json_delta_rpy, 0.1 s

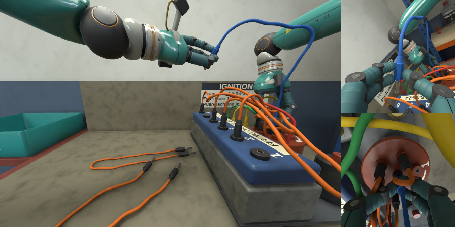R 520 -354 966, -24 -3 -97, -30 -95 11, 2, tips 0 -9 143, 12 9 146, -12 11 147. L 515 -132 1148, 39 -92 -2, -74 -30 -61, 10, tips 0 14 145, 12 -12 147, -12 -12 147. Base. Head -4 13. Camera 201 -7 1069, 97 -7 -23, -7 -100 0

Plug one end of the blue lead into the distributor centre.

{"right": {"grip": 0.00}, "left": {"grip": 0.00}}
